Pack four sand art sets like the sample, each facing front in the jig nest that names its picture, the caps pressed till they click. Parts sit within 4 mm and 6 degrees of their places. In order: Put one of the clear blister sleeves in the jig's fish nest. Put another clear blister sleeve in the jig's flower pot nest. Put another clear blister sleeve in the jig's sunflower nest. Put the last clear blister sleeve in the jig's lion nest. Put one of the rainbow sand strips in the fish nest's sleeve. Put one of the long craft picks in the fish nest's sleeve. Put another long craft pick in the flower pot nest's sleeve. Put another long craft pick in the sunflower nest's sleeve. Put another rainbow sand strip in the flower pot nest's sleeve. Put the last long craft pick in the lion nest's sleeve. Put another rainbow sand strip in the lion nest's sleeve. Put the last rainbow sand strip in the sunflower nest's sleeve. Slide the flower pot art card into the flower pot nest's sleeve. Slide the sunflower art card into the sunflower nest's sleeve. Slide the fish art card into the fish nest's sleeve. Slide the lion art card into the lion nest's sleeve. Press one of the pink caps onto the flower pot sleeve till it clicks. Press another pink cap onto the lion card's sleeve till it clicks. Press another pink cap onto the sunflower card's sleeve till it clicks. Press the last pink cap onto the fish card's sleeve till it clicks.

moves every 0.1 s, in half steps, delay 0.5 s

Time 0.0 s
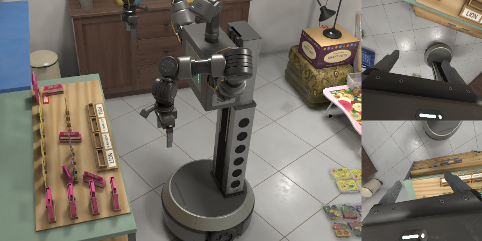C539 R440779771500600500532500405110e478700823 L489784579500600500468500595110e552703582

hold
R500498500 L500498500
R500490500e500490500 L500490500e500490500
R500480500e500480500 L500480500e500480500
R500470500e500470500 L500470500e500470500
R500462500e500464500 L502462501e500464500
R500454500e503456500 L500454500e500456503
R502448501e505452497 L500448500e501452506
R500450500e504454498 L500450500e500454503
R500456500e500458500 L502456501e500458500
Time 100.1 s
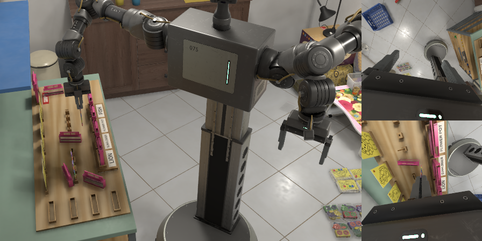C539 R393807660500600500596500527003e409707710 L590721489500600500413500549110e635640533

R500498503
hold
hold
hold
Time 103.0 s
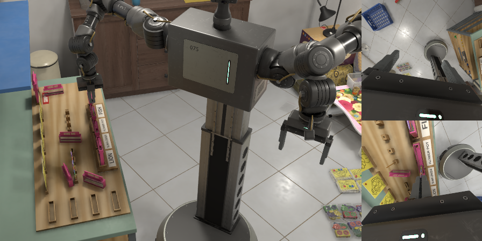C539 R402816671501600500596499528003e414708715 L590721488500600500413500549110e635641533

R500504500e498502499
hold
hold
hold
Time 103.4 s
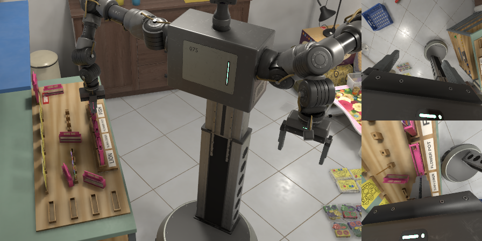C539 R403828671498600500596502528003e409710710 L590721488500600500413500549110e635640533

R500500500500500500517
hold
hold
hold
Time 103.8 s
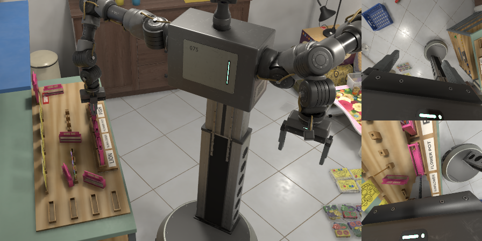C539 R403829671497600499596503528003e409710710 L590721488500600500413500549110e635640533

R500492500
R502476501e502482504
R494468501
R481470498
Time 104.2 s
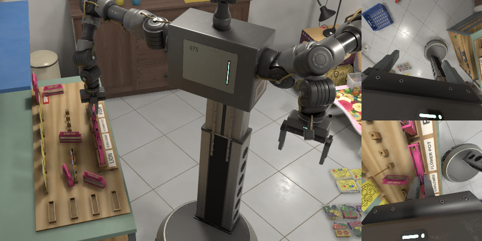C539 R403829671497600499596503528020e409710710 L590721488500600500413500549110e635640533

R462476496501502498500
R444482497
R426500498
R408520497501500498500
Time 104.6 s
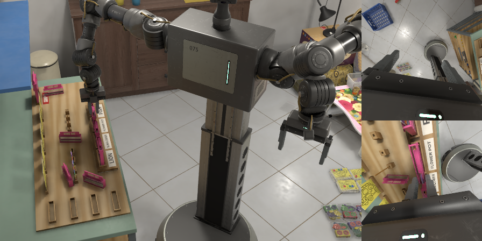C539 R403826672497600500596503528020e410707711 L589721488500600500413500549110e635640533

R405532494
R417530496501500498500
R436524498
R453516499500500500500
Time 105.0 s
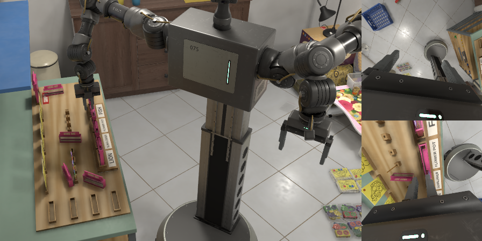C539 R394822671498600500596502527020e408707710 L590721488500600500413500549110e635640533

R470510499
hold
hold
hold
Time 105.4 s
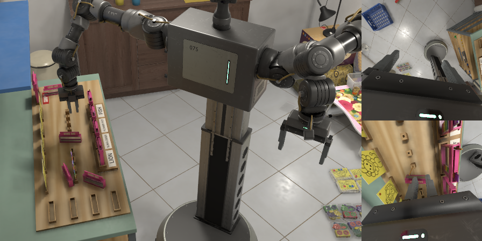C539 R376828670500600500596500527020e400710699 L589721488500600500413500549110e635640533

hold
hold
hold
R500510500
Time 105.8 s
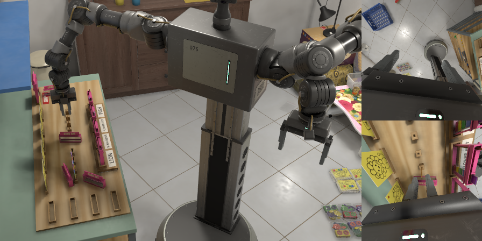C539 R371830670500600500596500527020e399712696 L590721488500600500413500549110e635640533

R499520502500502500500
R499522502
R500516500
R500510500
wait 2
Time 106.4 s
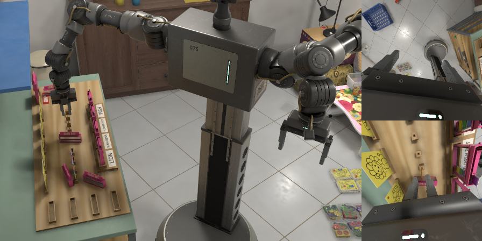C539 R371832670500600500596500527020e398712695 L590721488500600500413500549110e635640533

R500498500500500500496
hold
R500500500
R500500500500500500496
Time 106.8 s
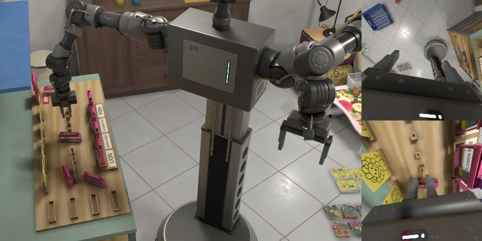C539 R370834670500600500596500527020e397713694 L589721488500600500413500549110e635640533

hold
R500500500500500500497
hold
R502500501500500500497
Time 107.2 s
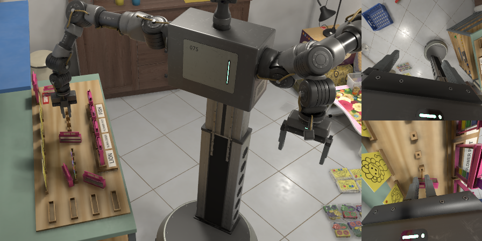C539 R370834670500600500596500526016e397713693 L590721488500600500413500549110e635640533

hold
R500500500500500500497
hold
hold
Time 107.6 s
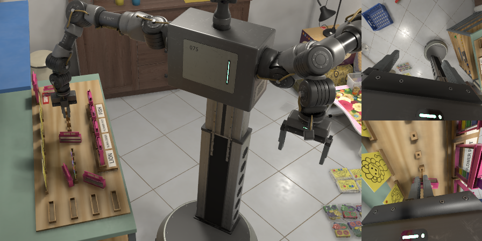C539 R370834670500600500596500526009e397713693 L590721488500600500413500549110e635640533

R500496500500500500506
R500484500
R500466500
R500446500
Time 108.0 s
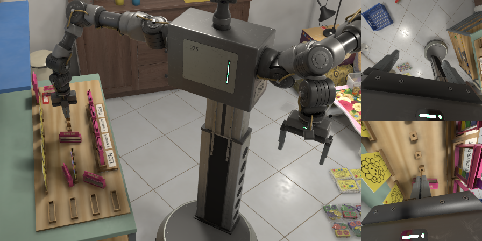C539 R370834670500600500596500526002e397713693 L590721488500600500413500549110e635640533

R502430497
R513420490
R524420479
R538430464e522492530
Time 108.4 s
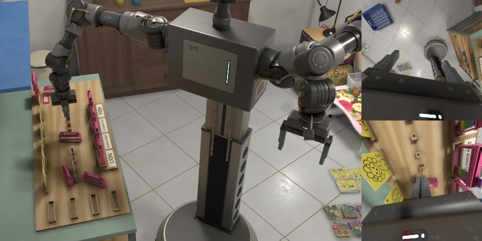C539 R370831670500600501596500527002e398712696 L589721488500600500413500549110e635640533

R551444451
R567462438
R578476427
R583484420
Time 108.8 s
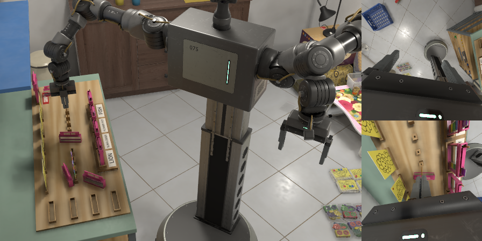C539 R372817669500600500596500526002e403708702 L590721489500600500413500549110e635640533

R582484422
R586484420
R583484423
R573488433
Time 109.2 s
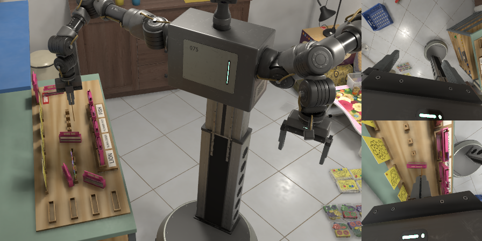C539 R386806656499600501596500526002e405707705 L590721489500600500413500549110e635640533

R559490444
R546492457
R532496469
R517498485
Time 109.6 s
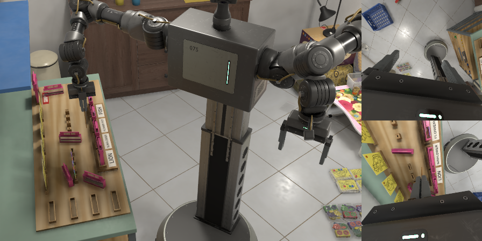C539 R401803642499600501596500526002e399709698 L590721488500600500413500549110e635640533

hold
hold
R500500500
hold
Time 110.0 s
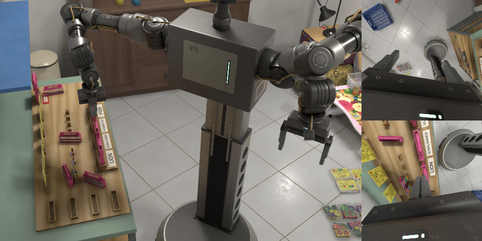C539 R412801631500600501596500526002e392712684 L590721488500600500413500549110e635640533

R500500500500498500500
R500500500
hold
hold
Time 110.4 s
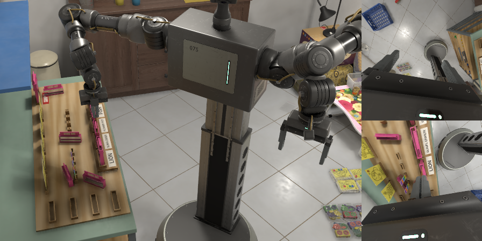C539 R414801630500600501596500526002e391713681 L590721488500600500413500549110e635640533

R500504500501500498500
R500508500504500498500
R500510500
R500512500
R500518500
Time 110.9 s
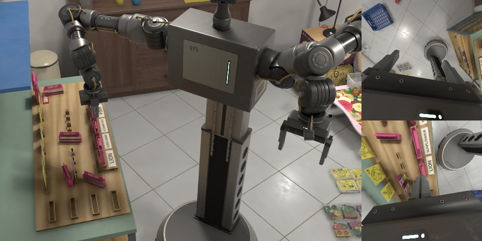C539 R414801630500600501596500527002e391713681 L590721488500600500413500549110e635640533

R500520503
R500514503
hold
hold
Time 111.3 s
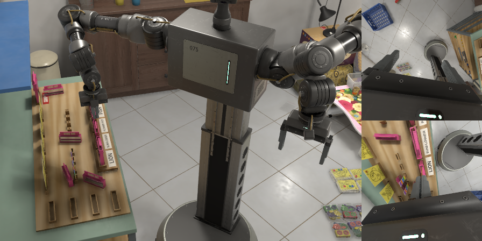C539 R414803630501600503596498527002e390714679 L590721488500600500413500549110e635640533

hold
hold
R500522500
R500546500
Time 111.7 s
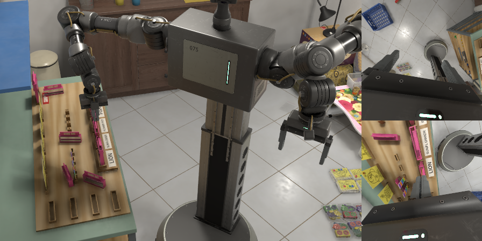C539 R414806630501600503596498527002e390715679 L590721488500600500413500549110e635640533

R500568500e494518478
R500578500e493518474
R504574498499500504500e495528468
R507562498501500508500e494534465
R508546499e497528472
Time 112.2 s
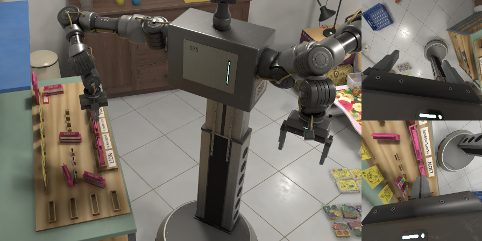C539 R414809630501600503596498527002e390716678 L590721488500600500413500549110e635640533

R503528500500500503500
R502512501
hold
R500502500
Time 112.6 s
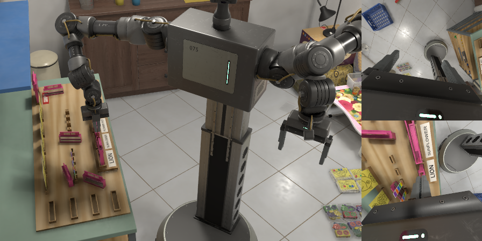C539 R414822630500600503596499527002e389720673 L589721488500600500413500549110e635640533

hold
hold
R500500500
R500498500500500500518
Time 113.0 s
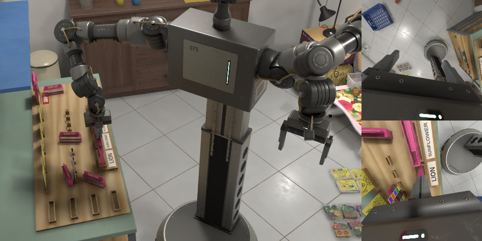C539 R415829630497600504596502527002e388724669 L590721488500600500413500549110e635640533

hold
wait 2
R500498500
R500492500
R500486500
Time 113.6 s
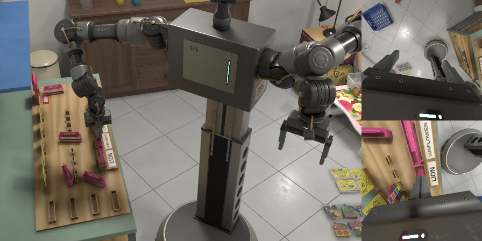C539 R415829630497600504596502527012e388724669 L590721488500600500413500549110e635640533

R500484500
R498484499
R489482489
R477484477
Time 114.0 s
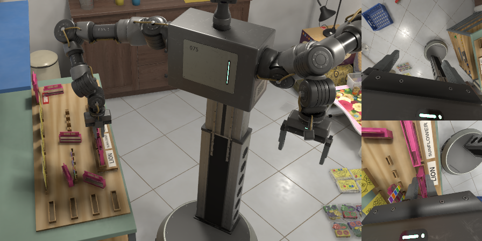C539 R415829630497600504596502527020e388724669 L590721488500600500413500549110e635640533

R461494462498500499500
R449504452
R434512438497502498500
R424516428497502498500
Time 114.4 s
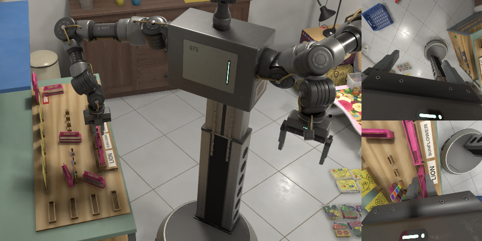C539 R414825629497600504596502527020e388722670 L590721489500600500413500549110e635640533

R429518432497500498500
R440516443497500498500e495506455
R455512457e495502461
R469508471
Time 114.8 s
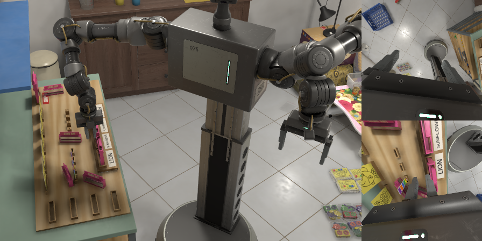C539 R406825621498600503596501527020e388722667 L590721488500600500413500549110e635640533

R484504485
hold
hold
hold
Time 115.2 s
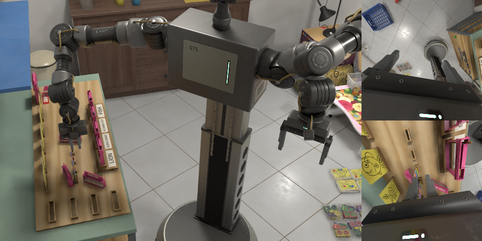C539 R391829607500600501596499526020e386724656 L589721488500600500413500549110e635640533

hold
hold
hold
R499512502500502500500
